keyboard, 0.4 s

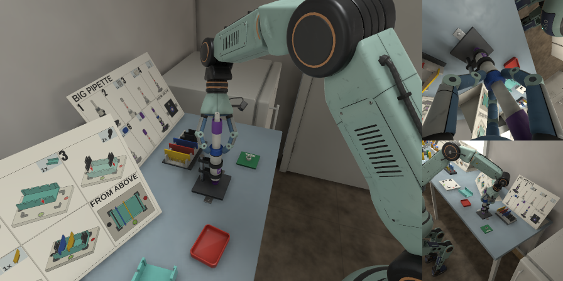R 18 424 523, 0 89 -46, 0 -46 -89, 33, tips 0 -21 145, 23 12 146, -22 13 146. Camera 574, 1 61 80, 100 -1 0

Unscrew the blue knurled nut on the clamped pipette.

> r1 q4 x15 thumb 0 -4 2 index 5 3 4 middle -5 2 3
